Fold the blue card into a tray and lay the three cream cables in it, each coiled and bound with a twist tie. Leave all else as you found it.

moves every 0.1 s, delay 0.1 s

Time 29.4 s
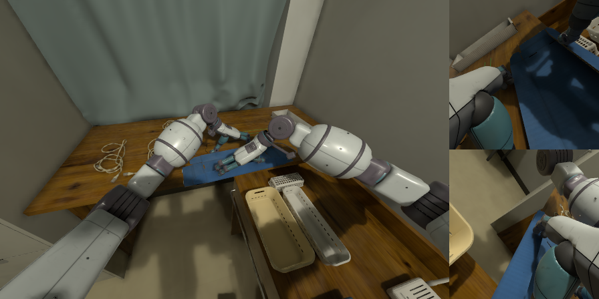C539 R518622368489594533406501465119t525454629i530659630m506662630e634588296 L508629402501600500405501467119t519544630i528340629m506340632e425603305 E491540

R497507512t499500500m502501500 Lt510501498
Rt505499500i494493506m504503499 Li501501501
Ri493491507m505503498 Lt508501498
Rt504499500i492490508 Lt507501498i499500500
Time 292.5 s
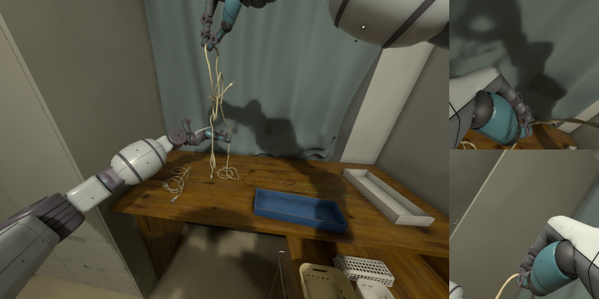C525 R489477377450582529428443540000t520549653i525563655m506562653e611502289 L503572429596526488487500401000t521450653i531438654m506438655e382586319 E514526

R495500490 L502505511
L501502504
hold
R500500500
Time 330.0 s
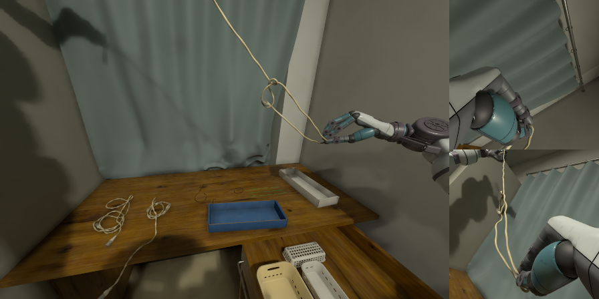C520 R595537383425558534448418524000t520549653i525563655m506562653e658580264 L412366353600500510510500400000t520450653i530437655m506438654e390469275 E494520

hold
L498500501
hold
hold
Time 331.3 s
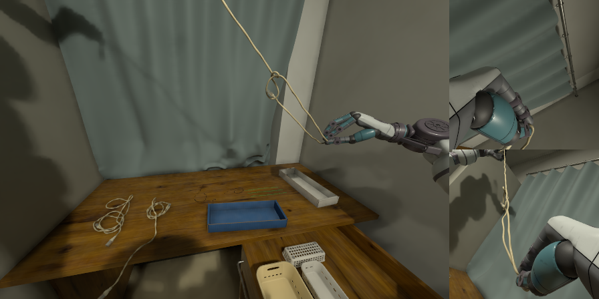C520 R596537383425558534448418524000t520549653i525563655m506562653e658580264 L411363350599493510510500401000t520450653i530437655m506438654e387471275 E494520

R504504501 L491485486501499490500
R504505501 L490484486501499490500
R504505501 L491484486501500490500
R505506501 L490483485501500489500
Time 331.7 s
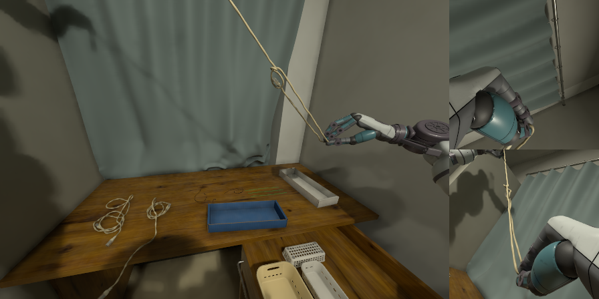C520 R597538384425557534448418524000t520549653i525563655m506562653e658581264 L408356344597480511512500401000t520450653i530437655m506438654e382475274 E494520

R505506501 L490483485501500489500
R505506501 L489483484501500489500
R504504500 L491484486501500490500
R504503501 L492485486501499490500
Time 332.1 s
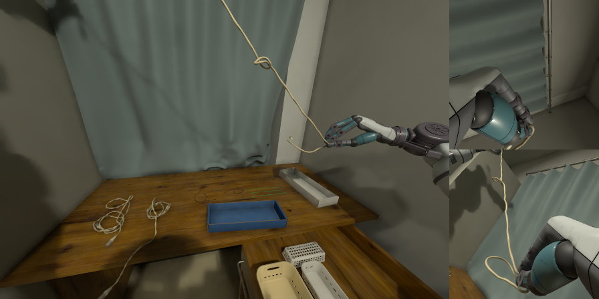C520 R599541384425557534448418524000t521549653i525564655m506562654e658582264 L404348338593464511512500401000t520450653i530437655m506438654e380477274 E494520

R503503501e498504501 L494486488501499490500
R502502500e498505501 L496491492501500493500
hold
hold
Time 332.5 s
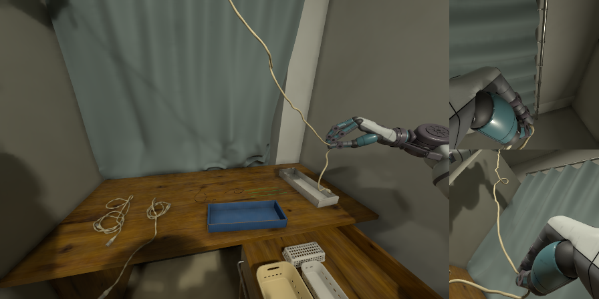C520 R600542384425558534448418524000t521549653i525564655m506562653e657583264 L401342333588453512513500401000t520450653i530437655m506438654e378479274 E494520

hold
hold
hold
hold
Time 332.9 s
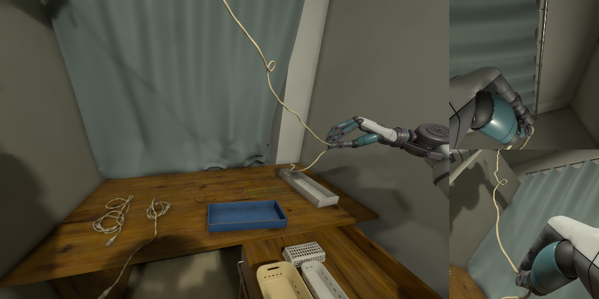C520 R600542384426558534448418524000t521549653i525564655m506562653e657583264 L401342333587453511513500401000t520450653i530437655m506438654e378479274 E494520

hold
hold
hold
hold
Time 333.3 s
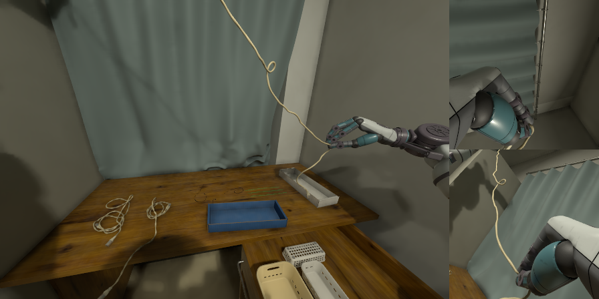C520 R600542384426558534448418524000t521549653i525564655m506562653e657583264 L401342333587453511513500401000t520450653i530437655m506438654e378479274 E494520

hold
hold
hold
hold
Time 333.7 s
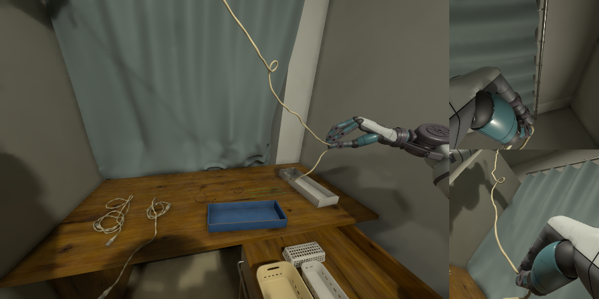C520 R600542384425558534448418524000t521549653i525564655m506562653e657583264 L401342333587453511513500401000t520450653i530437655m506438654e378479274 E494520

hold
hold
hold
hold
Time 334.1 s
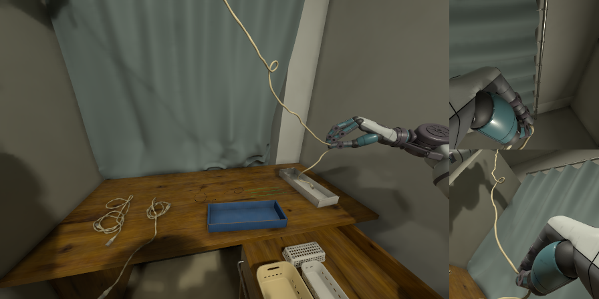C520 R600542384425558534448418524000t521549653i525564655m506562653e657583264 L401342333587453511513500401000t520450653i530437655m506438654e378479274 E494520

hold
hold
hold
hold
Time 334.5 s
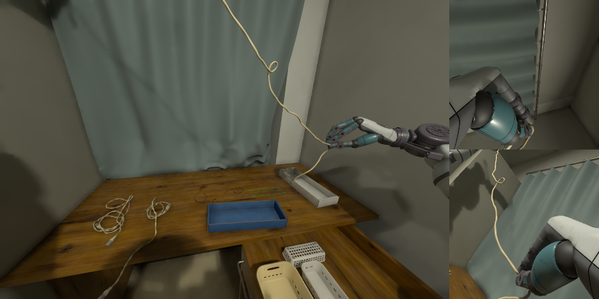C520 R600542384425558534448418524000t521549653i525564655m506562653e657583264 L401342333587453511513500401000t520450653i530437655m506438654e378479274 E494520

E498495
E494478
E489458
E487450
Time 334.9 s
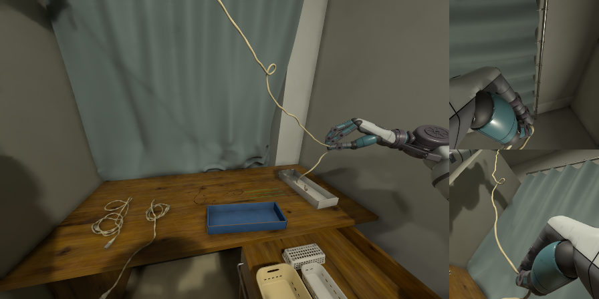C518 R599542385425558533448418524000t521549653i525564655m506562653e657583265 L400342332587453512514500401000t520450653i530437655m506438654e377479273 E494519

E490462
hold
hold
hold
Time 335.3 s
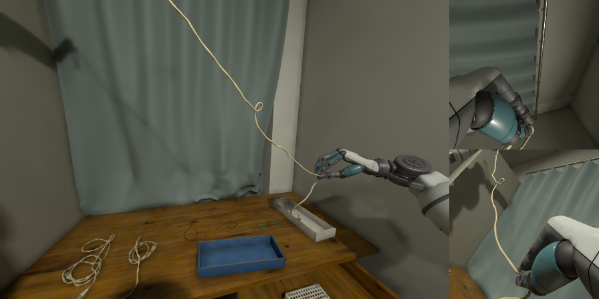C509 R592546389424558530447418521000t521549653i525564655m506562653e655587272 L396346328587453516518500402000t520450653i530437655m506438654e375483268 E492510

hold
hold
hold
hold
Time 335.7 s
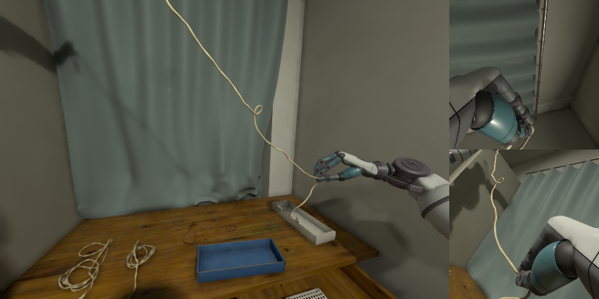C508 R592546389424558529446418521000t521549653i525563655m506562653e655587273 L395346327587453516518500402000t520450653i530437655m506438654e375483267 E491509

hold
L497497494500499499500
L494494487501499498500
L492493483501499497500
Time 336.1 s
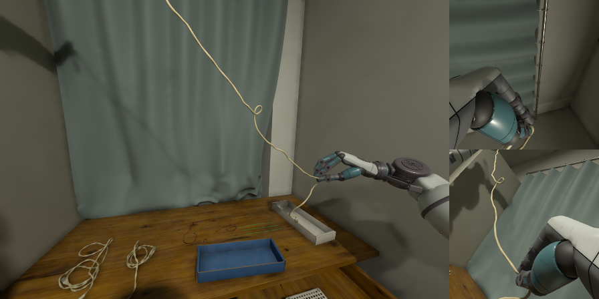C508 R592546389424558529446418521000t521549653i525564655m506562653e655587272 L395346327586452517519500402000t520450653i530437655m506438654e375483267 E491509

L492493483501499497500
L492493484501499497500
L493493485500499497500
L493494486500499496500
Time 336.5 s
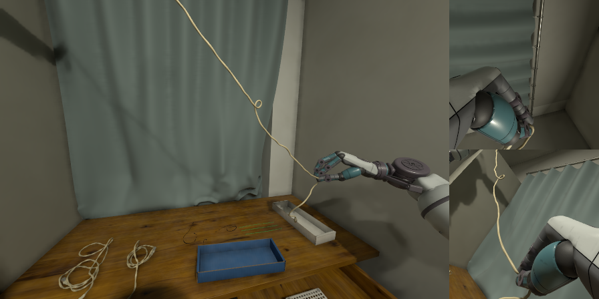C508 R592546389424558529446418521000t521549653i525564655m506562653e655587273 L392343320584449517520501402000t520450653i530437655m506438654e373483264 E491509

L493494485501499496500
L493494485501499497500
L492493484501499497500e494499491
L493493484501499497500
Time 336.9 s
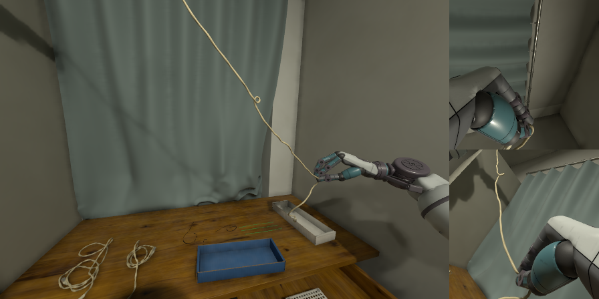C508 R592546389424558529446418521000t521549653i525564655m506562653e655587273 L389340314581444518522500402000t520450653i530437655m506438654e371483262 E491509

L493494485501499497500
L496496491500499498500
hold
hold
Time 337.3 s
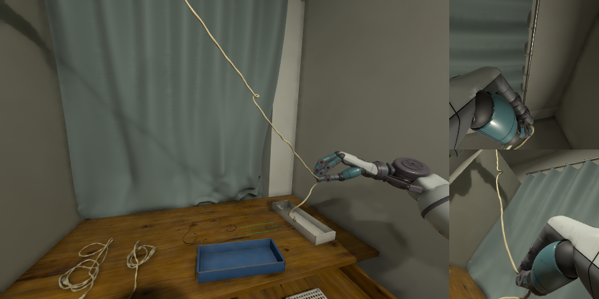C508 R592546389424558529446418521000t521549653i525564655m506562653e655587273 L386338308579441519523500403000t520450653i530437655m506438654e369483259 E491509

hold
hold
hold
hold
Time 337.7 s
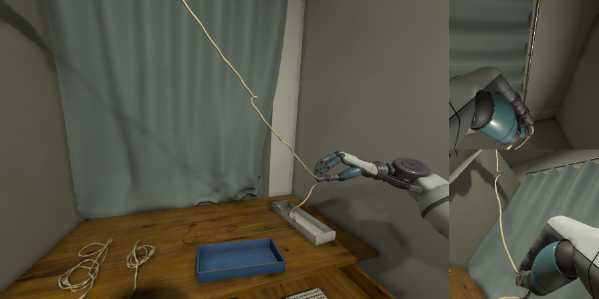C508 R592546389424558529446418521000t521549653i525564655m506562653e655587273 L386338308579441519524500403000t520450653i530437655m506438654e369483259 E491509

R500500500
L500500500
hold
hold
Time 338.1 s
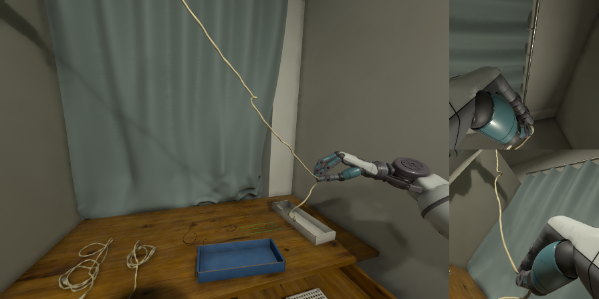C508 R592546389424558529446418521000t521549653i525564655m506562653e655587273 L386338308579441519524500403000t520450653i530437655m506438654e369483259 E491509

L497498494
L494497488500499499500
L493496484
L493496484501499498500
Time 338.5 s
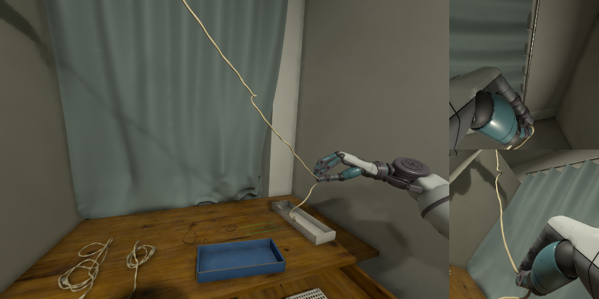C508 R592546389424558529446418521000t521549653i525564655m506562653e655587272 L385337306578441519524500403000t520450653i530437655m506438654e369483258 E491509

L493496485501499498500
L493496487
L494496486500499499500
R497499499499500500500 L496497488
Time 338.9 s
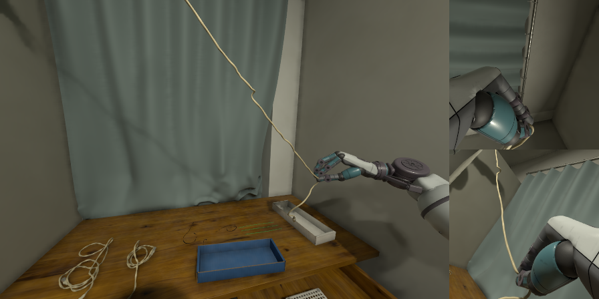C508 R592546389424558529446418521000t521549653i525564655m506562653e655587273 L382335300577439520526500403000t520450653i530437655m506438654e367482255 E491509

R482495495493500501500 L503505499500500501500
R465490492486499501500 L510514512499501504500
R455488491481498501500e502484505 L514520521499501505500
R453488490480498501500 L515520523499502505500
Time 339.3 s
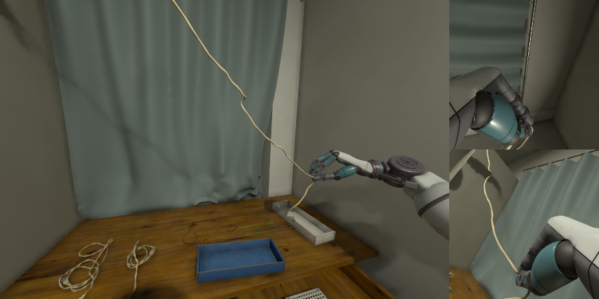C508 R584544387423559523447420529000t521549653i525563655m506562653e655586274 L383337299578441521526500403000t520450653i530437655m506438654e366484256 E491509

R454487489481499502500 L516520522499502506500
R455487488481499502500 L517519519499502506500e497511508
R455487488481499502500 L518518518499502506500
R454488488481499502500e494489515 L517518518499502506500
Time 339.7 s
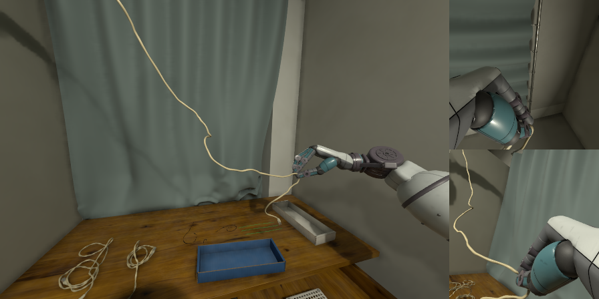C508 R567540383422562506447429547000t521549653i525564655m506562653e655580277 L389345307582446520524501403000t520450653i530437655m506438654e365490260 E491509

R453488489480498502500e493490515 L516519520499502506500
R454488489480498502500 L515520521498502505500
R454488489481499502500 L516519521499502505500
R454489489481499502500 L516519520499501506500
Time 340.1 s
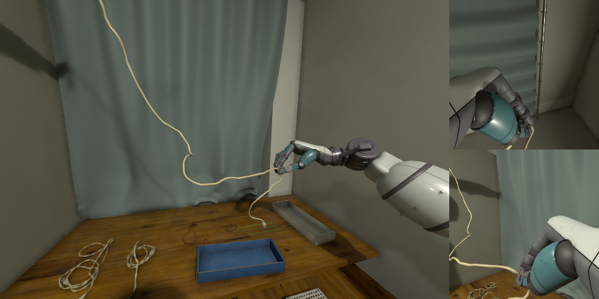C508 R548535377421559486447444564000t521549653i525564655m506562653e651576285 L396353315587453518521501402000t520450653i530437655m506438654e364494264 E491509

R455489488481499502500e487492520 L517518519499501506500
R455489488481499502500e486491520 L517518519499502506500
R455489488481499502500e485491520 L517519520499502506500
R454489489481499502500e483493521 L517519520499502505500
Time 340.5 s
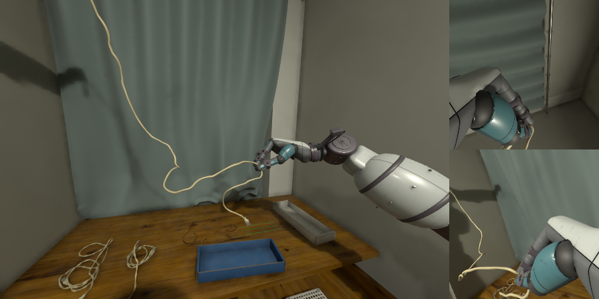C508 R527530371420550467447465577000t521549653i525564655m506562653e645573294 L404363324591462517519501402000t520450653i530437655m506438654e365498269 E491509

R454490488481499502500e483491521 L516520520498502505500
R454490488481499502500 L516519520498502506500
R455490488481499502500 L517518519499502506500
R458490488482499502500 L516517517499501505500
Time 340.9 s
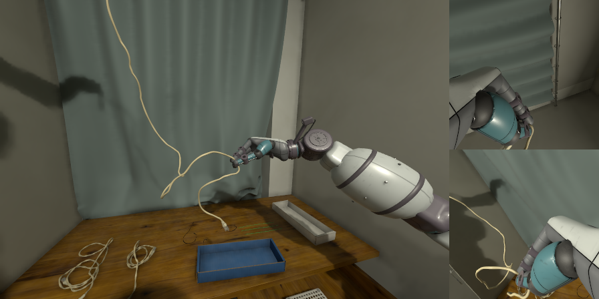C508 R507525365419536453446486583000t521549653i525564655m506562653e638569303 L411371333594469515516500401000t520450653i530437655m506438654e367501273 E491509

R473494492488499501500 L510512512499501503500
hold
hold
hold
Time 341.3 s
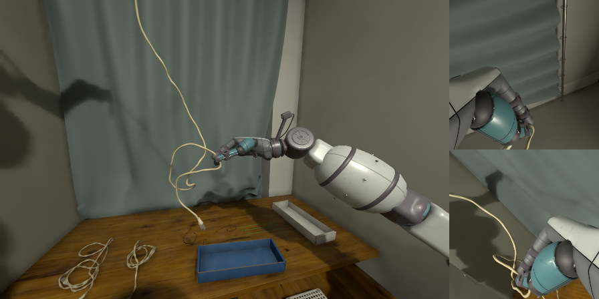C508 R495522362420526446444501583000t521549653i525564655m506562653e632568308 L416376338595474514515500401000t520450653i530437655m506438654e368503275 E491509

hold
hold
hold
L499500502
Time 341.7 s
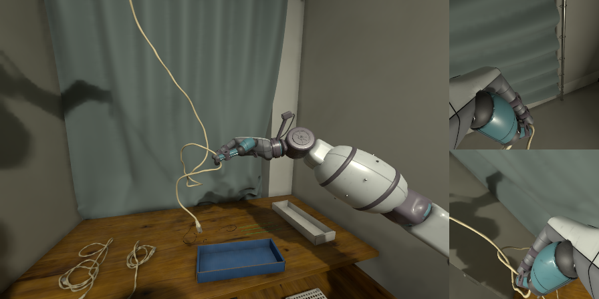C508 R496522362420526447445500583000t521549653i525564655m506562653e632568308 L416376337595474514515500401000t520450653i530437655m506438654e368503276 E491509

hold
hold
L500500499
hold
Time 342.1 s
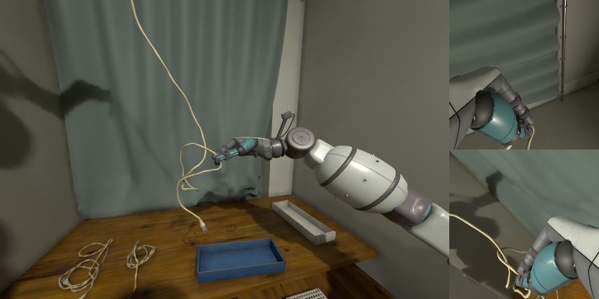C508 R496522362420526447445500583000t521549653i525564655m506562653e632568308 L416376338595474514514500401000t520450653i530437655m506438654e368503276 E491509

hold
hold
hold
hold
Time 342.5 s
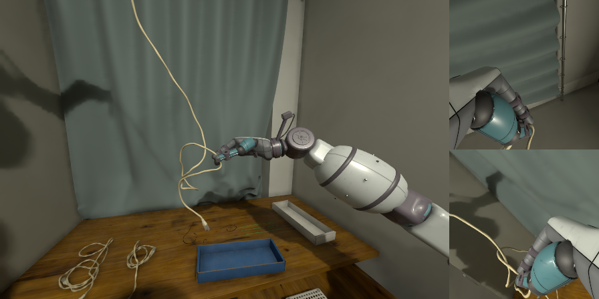C508 R496522362420526447445500583000t521549653i525564655m506562653e632568308 L416376338595474514515500401000t520450653i530437655m506438654e368503276 E491509

hold
hold
hold
hold
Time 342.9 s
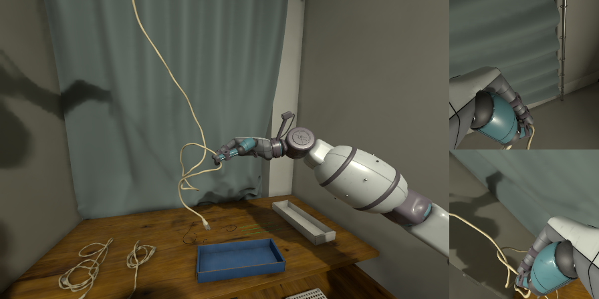C508 R496522362420526447445500583000t521549653i525564655m506562653e632568308 L416376338595474514515500401000t520450653i530437655m506438654e368503276 E491509

hold
hold
E504501
E520506
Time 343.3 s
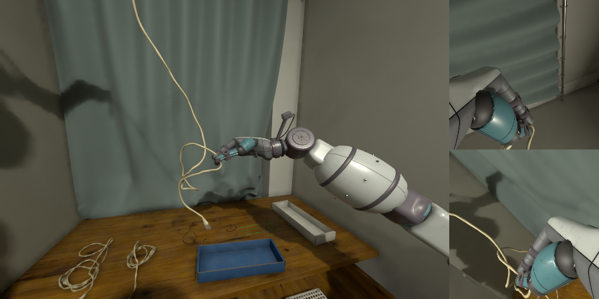C508 R496522362420526447445500583000t521549653i525564655m506562653e632568308 L416376338595474514515500401000t520450653i530437655m506438654e368503276 E491509

E547514
E579523
E610533
E635540
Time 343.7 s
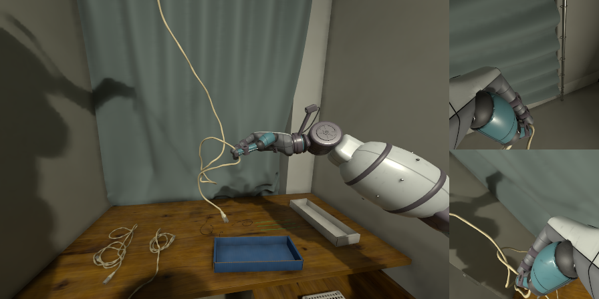C511 R516521361412526459458500591000t521549653i525564655m506562653e643567287 L433375349597474500499500400000t520450653i530437655m506438654e377502295 E500511

E653546
E663549
E663549
E653546
